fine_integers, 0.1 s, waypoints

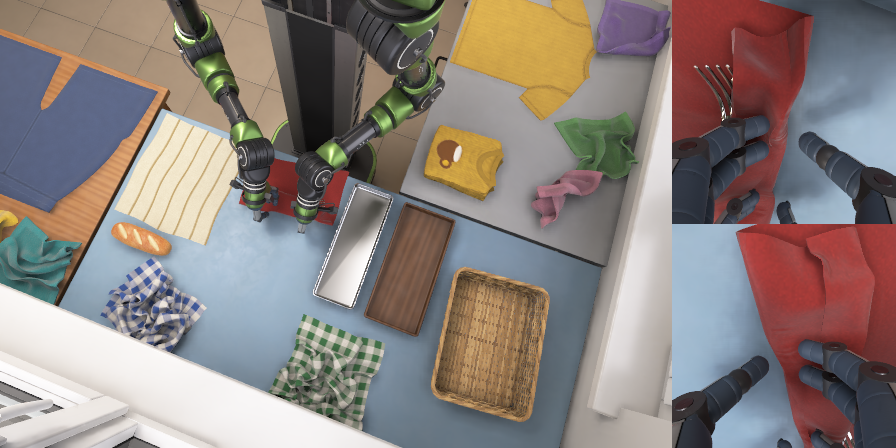R 327 4 26, 0 14 -99, -100 0 0, 24, tips 0 -21 145, 12 20 147, -12 19 146. L 316 112 34, 0 -14 -99, 98 20 -3, 24, tips 0 21 146, 12 -20 147, -12 -19 147. Base. Camera 583 305 1268, -22 -8 -97, -36 93 1
32685,360,2551,-21530,21453,1468,2387,0,-2119,14542,1152,2021,14697,-1151,1935,14639,31600,11222,3430,19237,23698,-1687,2360,0,2089,14550,1151,-2023,14689,-1152,-1939,14662,0,0,0

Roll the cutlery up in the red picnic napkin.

32203,318,2414,-21564,21481,1447,2604,0,-2147,14550,1151,1997,14599,-1151,2328,14743,31199,11191,3290,19258,23696,-1662,2537,0,2054,14417,1151,-2020,14588,-1151,-2459,14820,-2,-25,0
